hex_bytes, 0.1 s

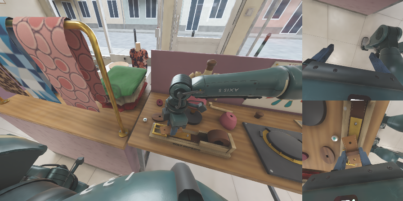R 86 371 251, 0 100 1, 14 1 -99, 37. L -310 613 76, 0 100 -1, 97 0 -26, 110. Base. Camera 1220, 0 65 76, 100 0 0

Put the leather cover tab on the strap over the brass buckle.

89981180480B80994DD12800800800800800800000800800800
